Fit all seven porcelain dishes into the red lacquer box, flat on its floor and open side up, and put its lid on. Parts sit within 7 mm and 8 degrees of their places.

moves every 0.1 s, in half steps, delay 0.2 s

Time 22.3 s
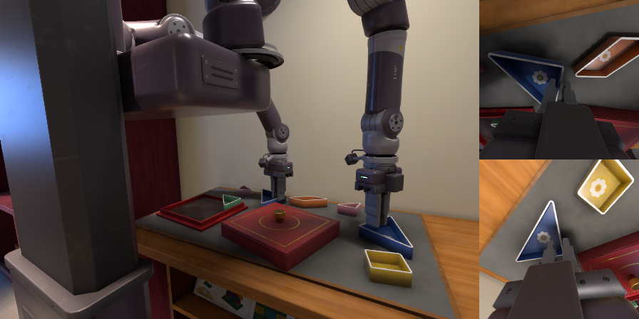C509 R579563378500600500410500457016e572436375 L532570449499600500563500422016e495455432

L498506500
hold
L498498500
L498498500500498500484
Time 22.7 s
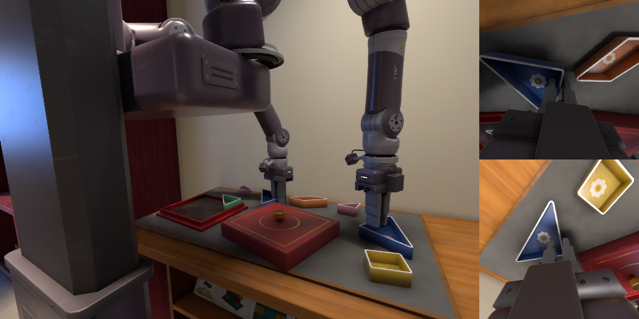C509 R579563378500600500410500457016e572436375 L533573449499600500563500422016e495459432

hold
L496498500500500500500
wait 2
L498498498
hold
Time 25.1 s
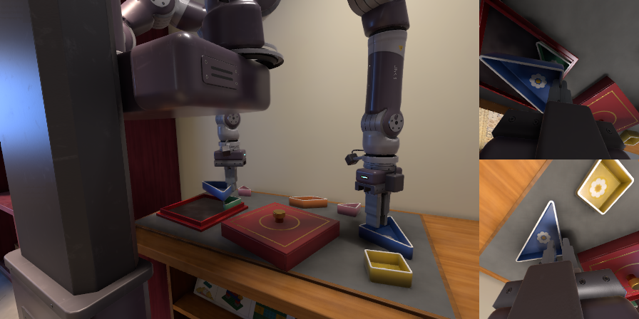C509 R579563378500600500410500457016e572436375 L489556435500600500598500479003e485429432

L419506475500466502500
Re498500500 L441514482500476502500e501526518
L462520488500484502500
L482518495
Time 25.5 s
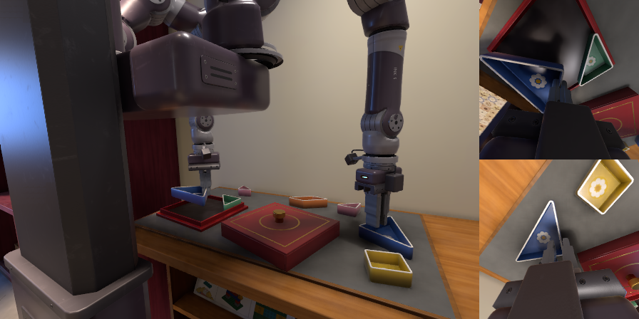C509 R579563378500600500410500457016e572436375 L471557429500600500600500507003e480430435

L492510498
hold
L498500500
hold
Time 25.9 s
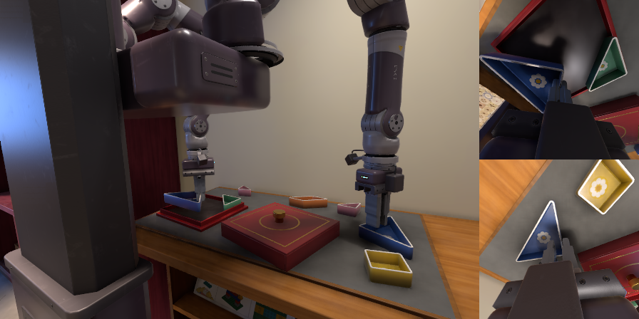C509 R579563378500600500410500457016e572436375 L467561428500600500599501512003e481436437

hold
hold
R494508496 L496500498
R492518492 L496504500500500502500
R494526494e510528496 L496512500
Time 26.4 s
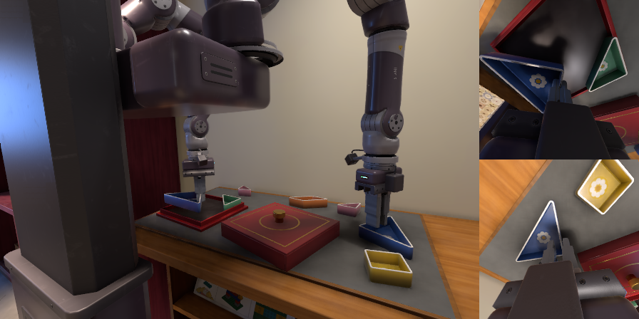C509 R579563378500600500410500457016e572436375 L467561428500600500599500512003e481436437

R498530498e516532505 L496518500
R498528500 L498520500
R498522500 L498520500
R498514500 L496520498
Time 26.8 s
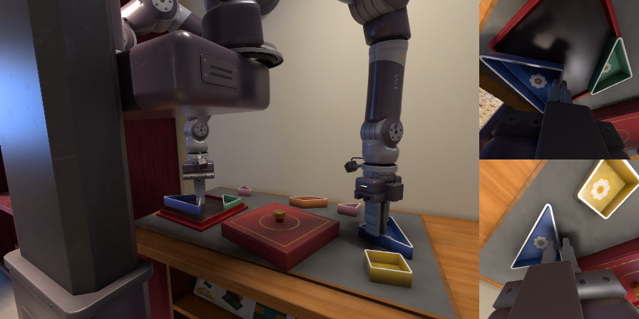C509 R579569376500600500410500457016e574442375 L467564428499600500599501512003e481439437

R496506500502500500484 L496516498
R496502500 L498512500
R498500498 L498508500
hold
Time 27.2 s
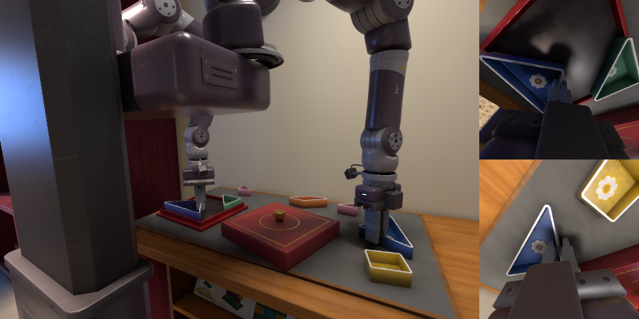C509 R579572377500600500410500457003e574445376 L467569428499600500599501512003e482444437

hold
hold
R498500500500500500500 L498500500500500500513
hold
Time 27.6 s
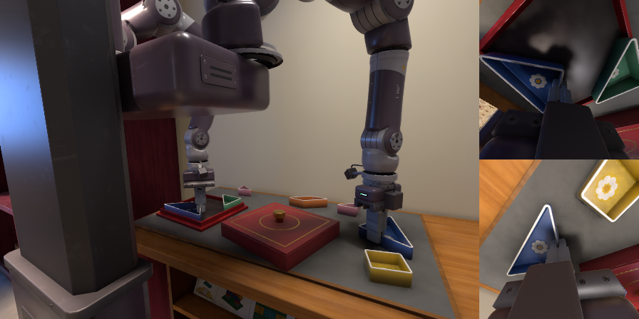C509 R579572377500600500410500457003e574445375 L467570428499600500599501512003e482445438

hold
hold
R496492498 L498490498
R496478498 L498476498
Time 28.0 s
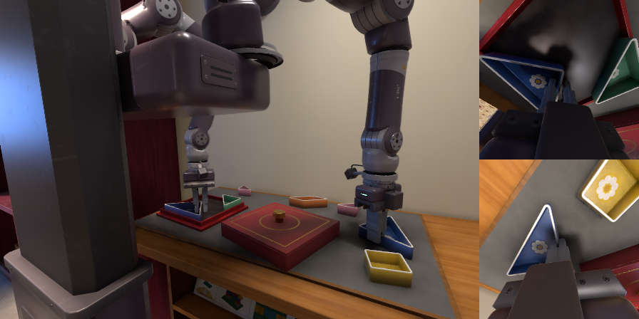C509 R579572377500600500410500457003e574445375 L467570428499600499599501512016e482445438

R494458502500498498500 L498460500
R488444507500492498500 L496446500
R469430517500480500500 L492436502
R449418530500466500500 L488426509500498500500
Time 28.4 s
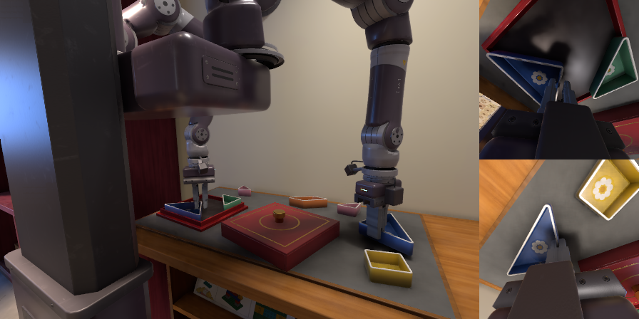C509 R578569377500600500410500456003e574441375 L467565428499600500599501512016e481440437

R428426545500450500500 L473434525500496500500
R412448556500438500500 L450456544500492500500
R401468562500432500500 L431478563498488500500
R397480564500430502500 L417488579500486500500
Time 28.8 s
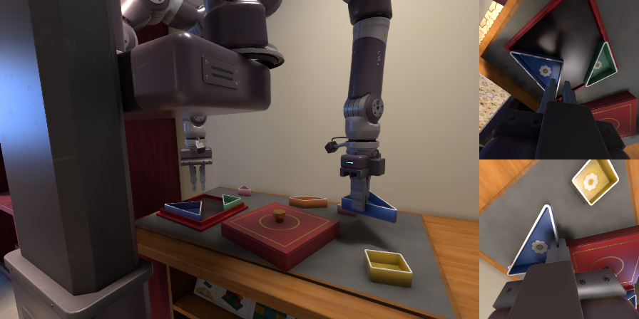C509 R569553383500600500423500436003e566426382 L465551431499600500599501513016e476426439

R399488562500432502500 L408494584500486500500
R399494560502430502500 L404496584502484502500
R399498560502430502500 L406498584502484502500
R402498558502430502500 L408500584502484502500
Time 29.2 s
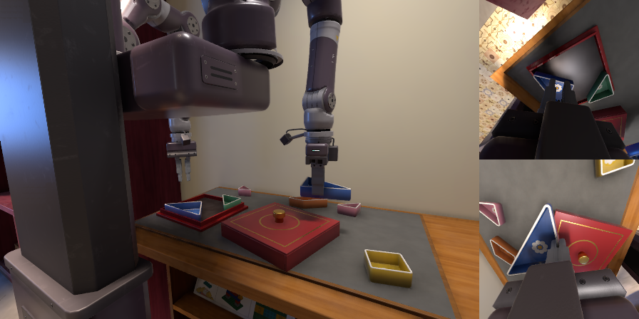C509 R549549397500600499464499407003e550422399 L449548446501600499597500522016e454422457

R401498560502430500500 L413500580502486502500
R401498562502432500500 L421502573502488502500
R403498562502432502500 L440506556502490502500
R403498562502430502500 L460510536500492502500
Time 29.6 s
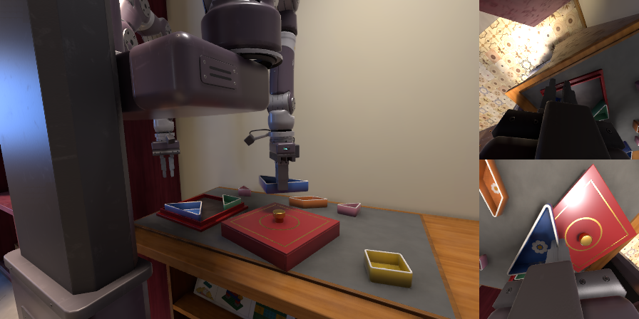C509 R528549410500600499515499401003e528421413 L430548464501600499594500533016e430421465

R405498562502428502500 L479510519
R405498560502430502500 L494506506
R405500562502430500500 L500502500
R401504560502430500500 L500502496
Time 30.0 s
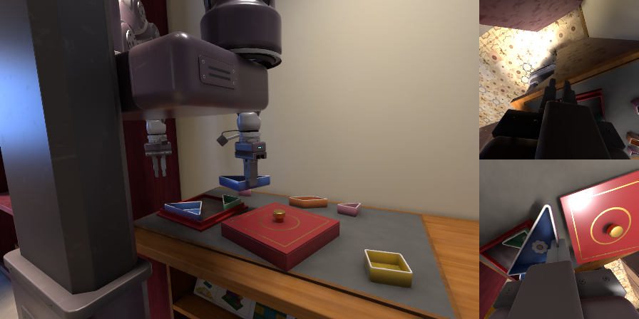C509 R507549424500600499562499422003e506422418 L421550473500600499592500538016e422423467

R401510560502430502500 L500502496
R399520562502430502500
R406528558502434502500
R416530553502440502500
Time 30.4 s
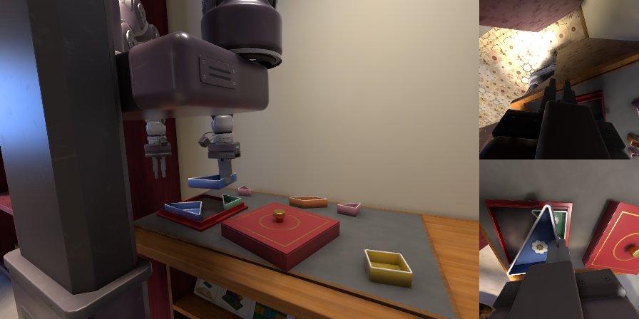C509 R487550437501600499593499462003e489425420 L421551474500600499592501538016e421424468

R434530539502454504500
R455530526502468504500
R475524513502482502500
R492514506
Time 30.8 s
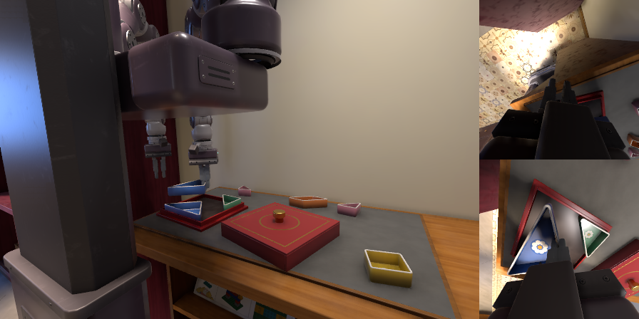C509 R469557449501600499600499504003e478436421 L421551474500600499592500538016e422424468

R498506500
R500502498
hold
hold
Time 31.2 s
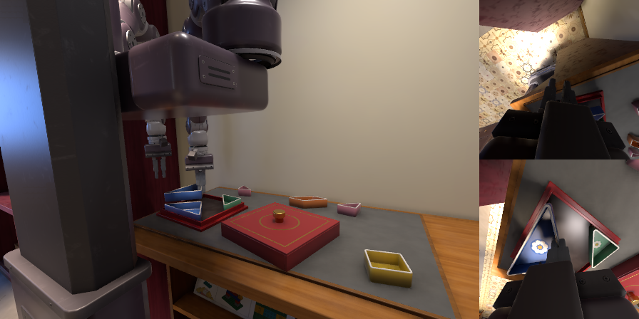C509 R466561451501600500599499512003e476441422 L421551474500600499592501538016e422424468

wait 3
R504498496 L502496496
R504498494
L502498496
hold
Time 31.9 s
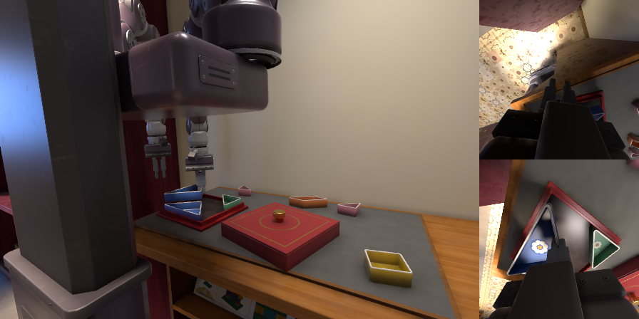C509 R466561451501600500599499512003e477441422 L421551474500600499592500538016e422424468

hold
R498498500500500502500
R496502502498502502500
R498510502
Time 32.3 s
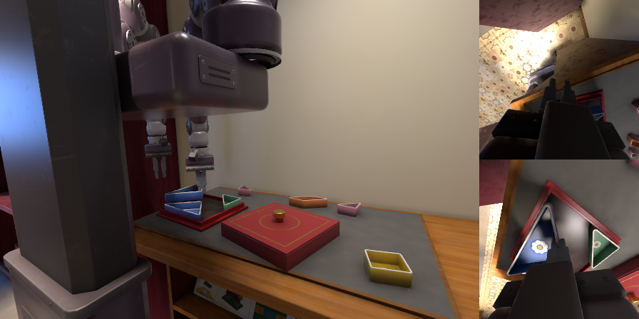C509 R467561450501600500599499512003e477441422 L421551473500600499592501538016e422424468

R500518500
R500520498502500502500
R500520498
R500518498
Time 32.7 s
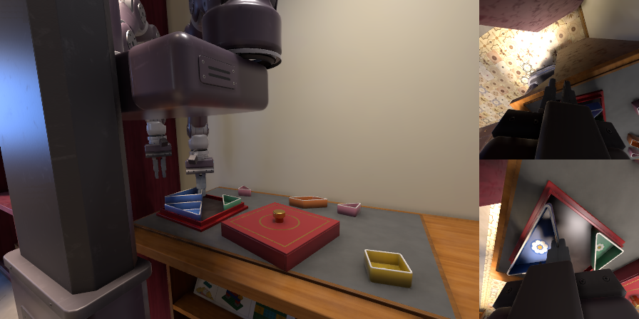C509 R466565451500600499599500511003e477444422 L421551473500600499592501538016e422424468

R500516498
R500510498
R500506496
hold
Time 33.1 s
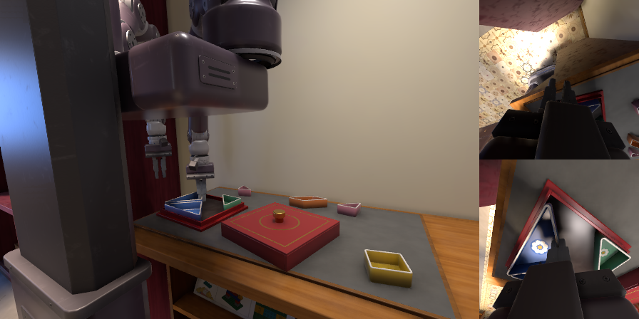C509 R466569451500600499599500511003e477449422 L421551473500600499592501538016e422424468

hold
hold
R500498498500500500513
R500496498 L500496498
R500484496 L500488498
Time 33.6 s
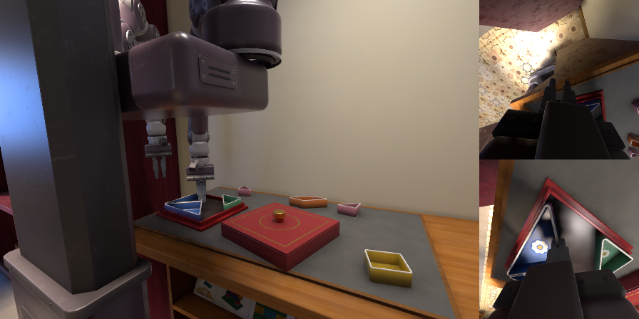C509 R466570451500600499599500511003e477450422 L421551473500600499592501538016e422424468

R502470496 L500482498
R502452498 L502484496
R502442496 L502488496
R506440490 L510492498
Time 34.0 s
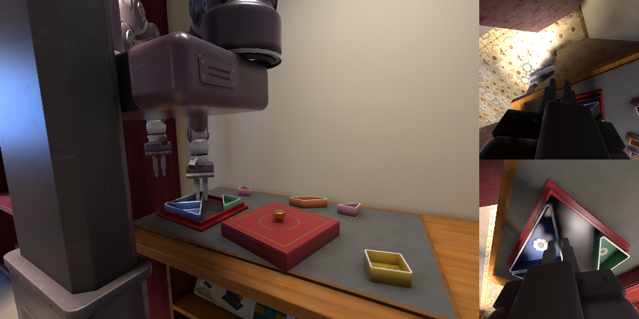C509 R466567451500600500599500511016e477447422 L421549473500600499592500538016e422422467

R515446483500502500500 L520496501
R533460465500504498500e506470498 L546498506e538504492
R552476448500506498500e525460487 L572498509
R569488429500510500500e518480493 L596496514e577504487
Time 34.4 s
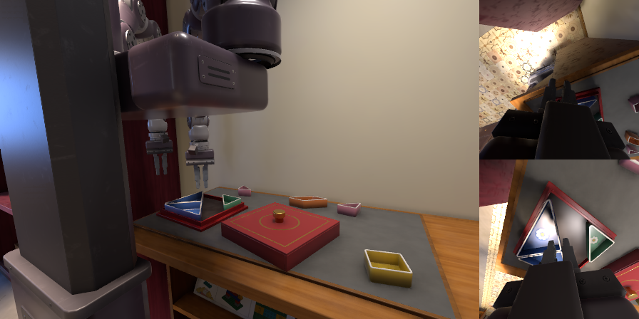C509 R468555450500600500599500511016e478435421 L423548474500600499592500538016e424421467

R579494419500510500500e542472492 L611496517
R582498411498510500500e550480490 L617496517500500500500
R580498413498510500500e554484492 L619496519
R582500413498512500500e558492494 L619498517
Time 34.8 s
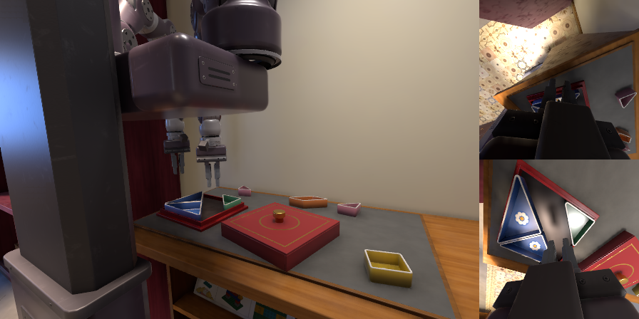C509 R481552436500600500600500505016e485427419 L442548476500600499592501538016e440422466

R582500415500512500500 L617498517
R584500413500510498500 L617498515
R584500411500510498500 L619498515
R584500413500510498500 L619500515
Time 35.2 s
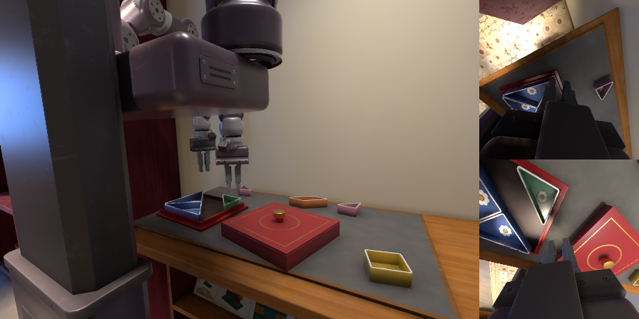C509 R498552418499600500600501496016e498425417 L466548481499600499592501538016e457424462

R584500413500510498500 L615506515
R584500413500510498500 L605520514
R584500413498512498500 L590530512
R584500413498512498500 L564536509
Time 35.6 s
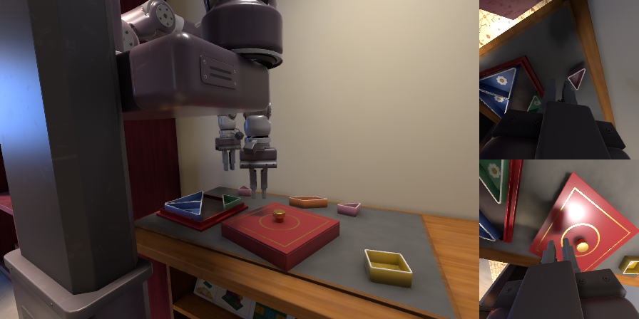C509 R516552399500600500599500489016e519426413 L491549484499600499592502538016e470430458

R582500413498510498500 L540536506
R582500413500510496500 L518536503502500498500
R584500411498510496500 L502536500
R584504413498510498500 L498526500
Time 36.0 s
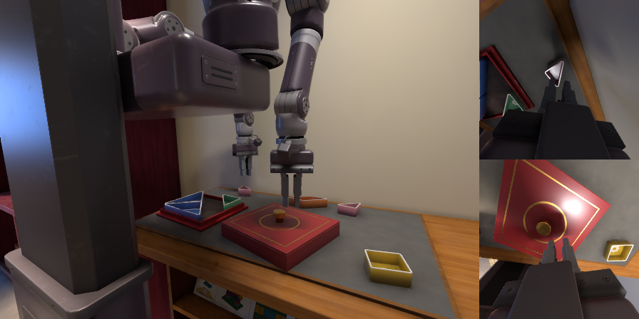C509 R533552381499600500598501481016e548428397 L506556487499600499592502538016e477443456

R582510415498510498500 L498512500
R575522421498510498500 L498506500
R565532433496510498500
R546538452
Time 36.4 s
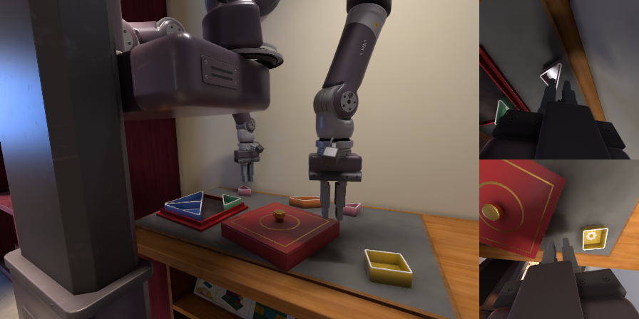C509 R550553363500600501597501474016e567428367 L506562487499600500592501538016e478449456

R527536471498504498500
R515526487
R504514496 L496500500
R500506500
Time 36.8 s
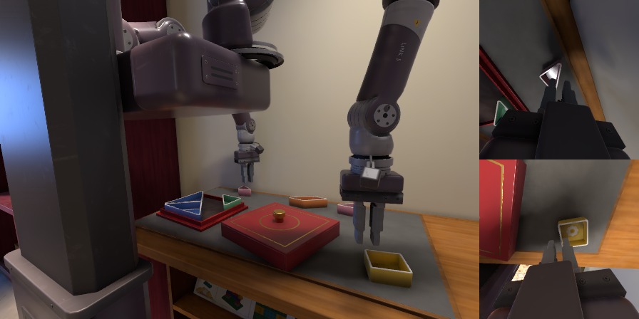C509 R560560352500600500595500469016e572434353 L506563487499600500592501538016e478449456

R498502500
hold
hold
hold
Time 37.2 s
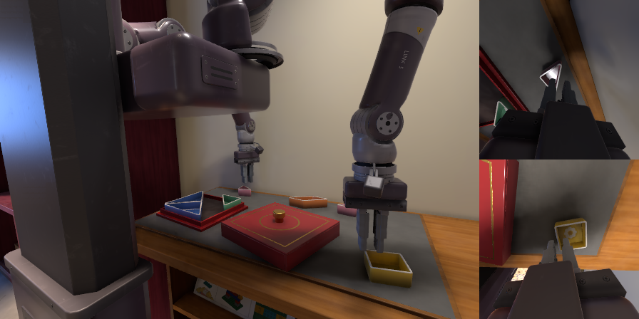C509 R561563351500600499595499469016e572436352 L506563487499600500592501538016e478449456

hold
R496498500 L496498500
R494498502 L494498502
hold
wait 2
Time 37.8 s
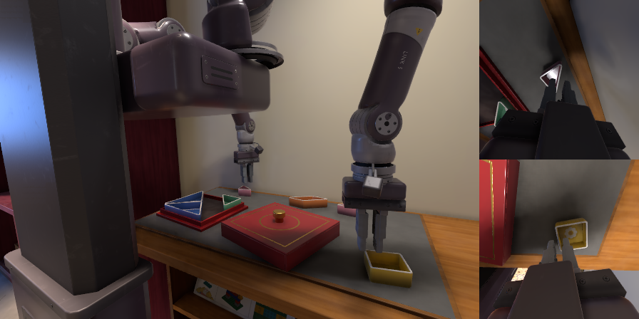C509 R561563352500600499595499469016e572437353 L506563487499600500592501538016e478449457

L496508500
L494516500
L494524500
L496528500
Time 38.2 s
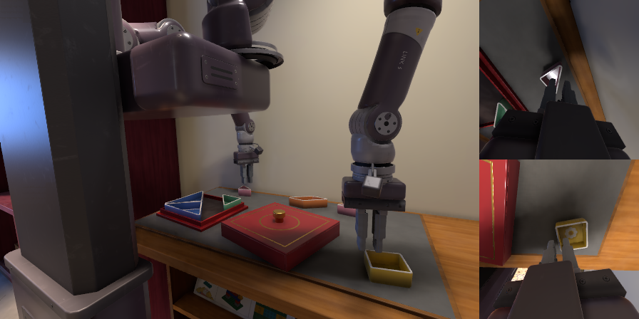C509 R561563352500600499595499469016e572437353 L506564487499600500592501538016e478450457

L496528500
L496520500
L498512500
L498506498
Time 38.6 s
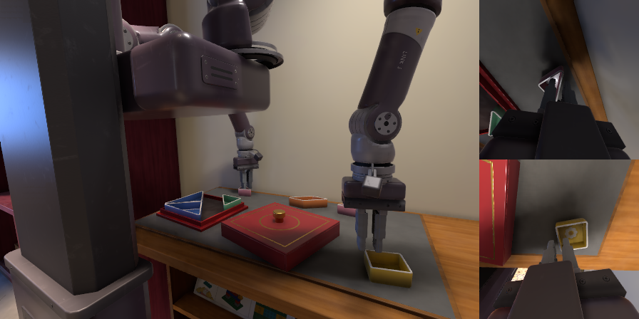C509 R561563352500600499595499469016e572437353 L505570487499600500592501538016e477456457

L498502500
hold
L498498500500500500484
hold
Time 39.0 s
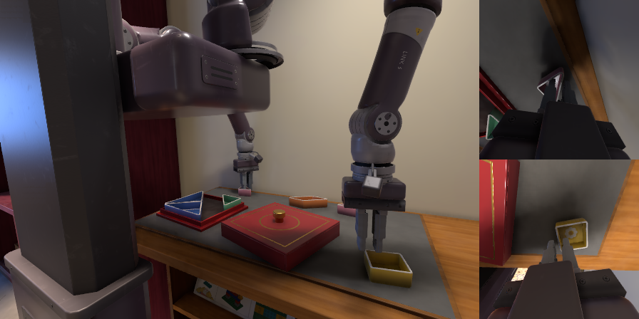C509 R561563352500600499595499469016e572437353 L505572487499600500592501538016e477458457

hold
hold
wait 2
L498484500
L496468498500498500500
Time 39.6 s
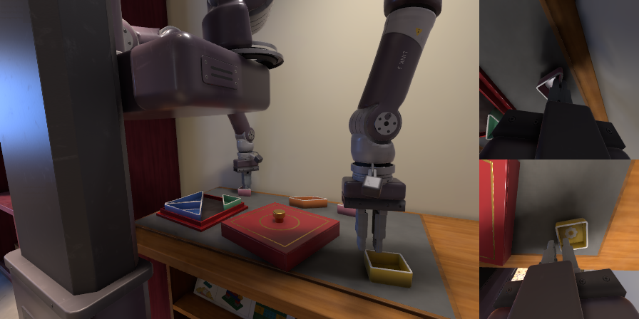C509 R561563352500600499595499469016e572437353 L505572487499600500592501538003e477458457

L492450492500496500500
L483442481500494500500
L468444463500486500500
L450454442498478500500
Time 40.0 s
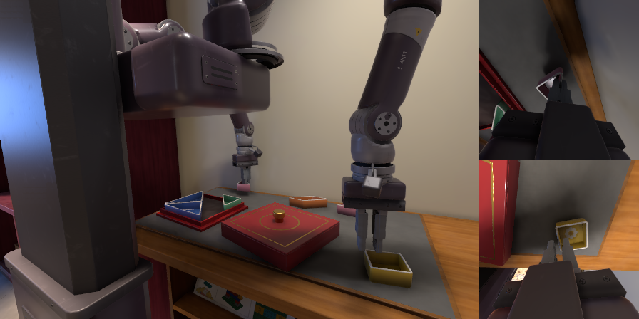C509 R561563352500600499595499469016e572437353 L505564486499600500592500540003e477451457

L433468423498472500500
L424480413498468502500
L420490407498464502500
L422498407498464502500
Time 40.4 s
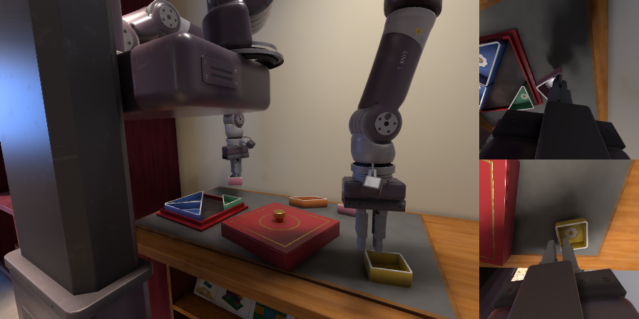C509 R561563352500600499595499469016e572437353 L493556473500600500583500555003e475435454

L428504413498468500500
L437506425500474500500
L454512448500480502500
L471518469498488502500
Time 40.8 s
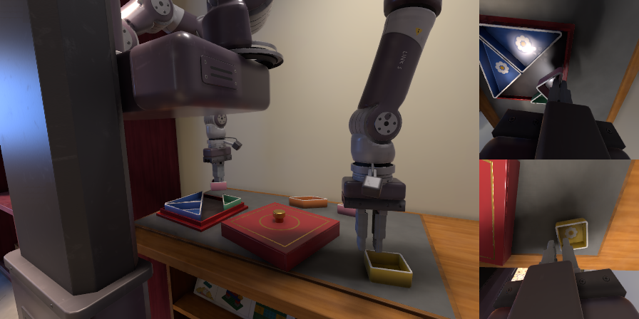C509 R561563352500600499595499469016e572437353 L478556454500600500567500574003e473429449

L485514485498494500500
L494506496
L498502500
L498502500
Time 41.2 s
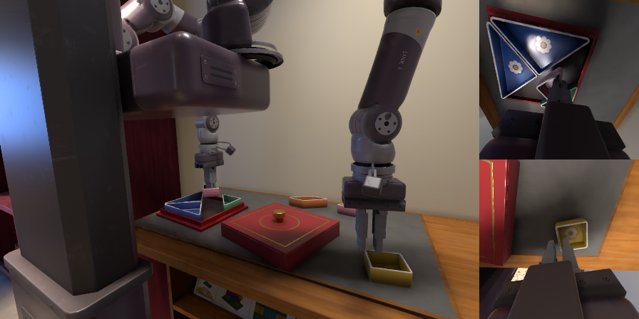C509 R561563352500600499595499469016e572437353 L473559448499600499561501579003e473431448

hold
Le517500513
Le517498513
hold
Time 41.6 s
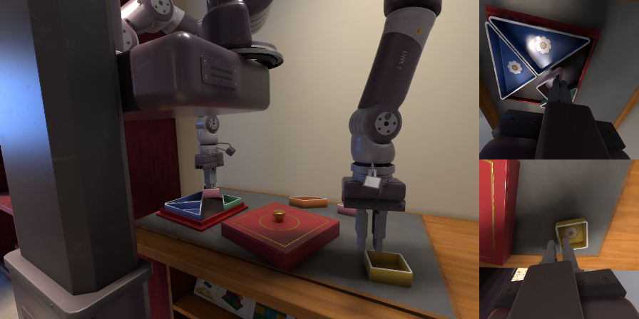C509 R561563352500600499595499469016e572437353 L473559448499600499561501579003e473432448

hold
R498508500 L494502498
R496516502 L494506498
R496524502 L496512498e508514506
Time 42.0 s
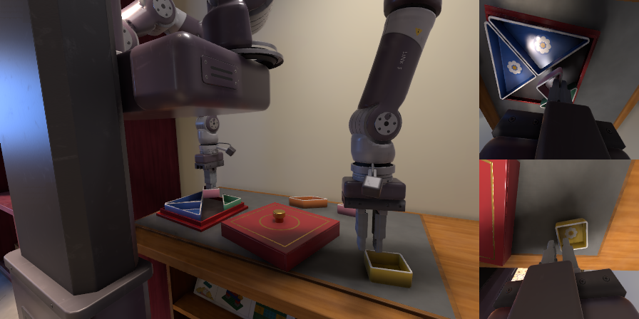C509 R561563352500600499595499469016e572437353 L473559449499600499561501579003e474432449

R498526502 L498518500
R498524500 L498522500
R498518500 L498524500
R498512498 L496522498
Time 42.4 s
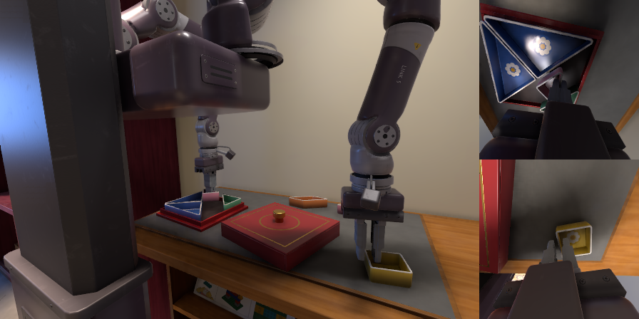C509 R561569352500600499595499469016e573442354 L473563448499600499561501579003e475435451

R498506500500500500484 L496518500
R498502500 L498512500
L498508500
hold
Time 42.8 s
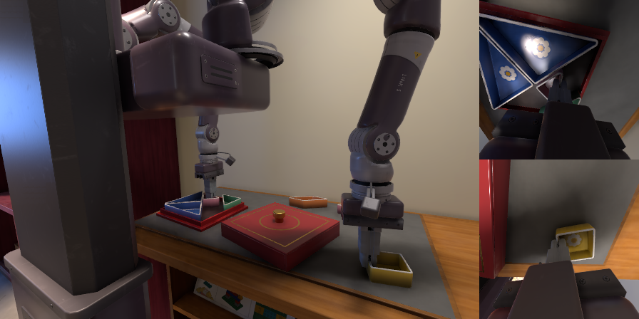C509 R561571352500600499595500469003e573445354 L473568448499600499561501579003e476440451

L498500500
hold
hold
L498498498502502500513
hold
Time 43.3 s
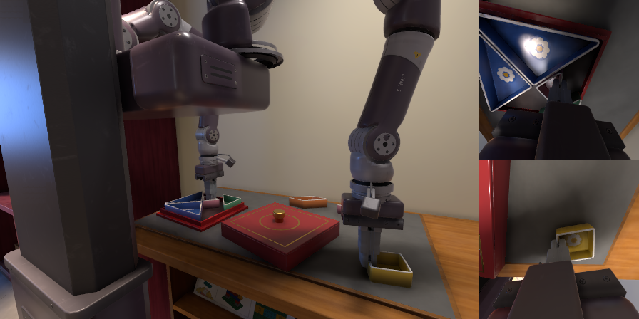C509 R561571352500600499595500469003e573445354 L473569448499600499561501579003e476442451

L498498500500500500500
hold
R498496500 L498496500
R498484500 L498484498
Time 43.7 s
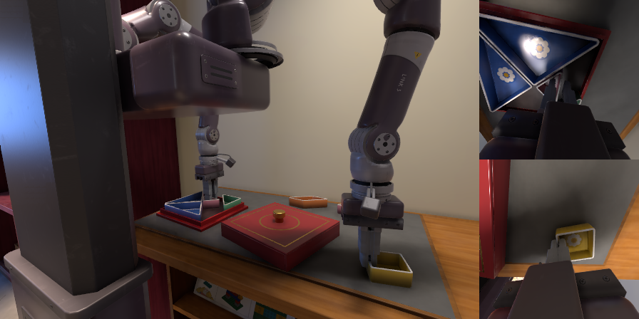C509 R561571352500600499595500469003e573445354 L473568448499600500562501579016e476441451

R496468500 L496470500
R490452504500496500500 L488454502
R481438513500490500500 L474442501
R465426533500476500500 L448434504
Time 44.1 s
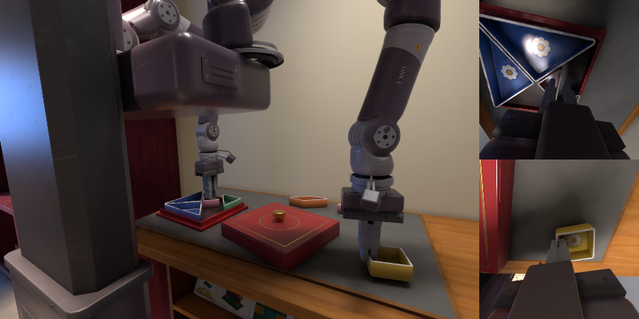C509 R561567352500600499595500469003e573442354 L473564448499600500562501579016e476438451

R446422550500462500500 L422434507
R427438565502450500500 L396452510
R417458577502444500500 L379472513
R413476580502440500500 L373488511
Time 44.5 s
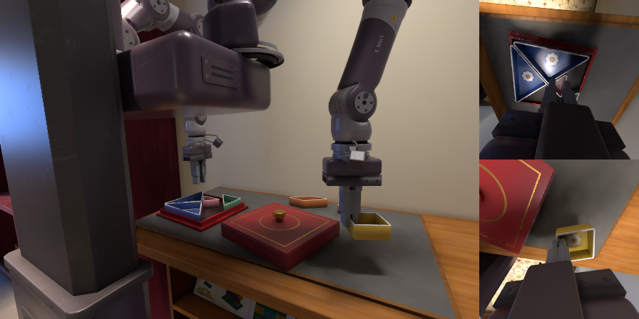C509 R552552361501600499599499490003e568428363 L461550450500600500562500579016e466425454

R413484580502438502500 L371494511
R411492576502440502500 L372498509
R411498574502440502500 L376502507
R409500574502438502500 L386510505
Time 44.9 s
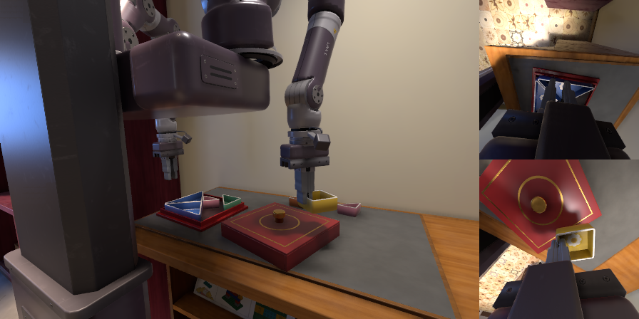C509 R535547378501600499594500533003e552423389 L435548452501600499562500579016e440422464

R409498574502438502500 L402514504
R411498574502438502500 L430512503
R409500572502438502500 L456506502
R411504570500438502500 L482502499
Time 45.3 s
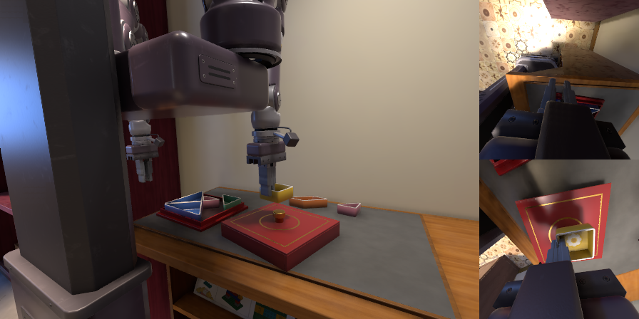C509 R516547394501600500571500571003e523422409 L413550454501600500562500579016e412424465

R411508570500438502500 L496500498
R411516570502440502500
R411524570502440502500
R417528563502446502500
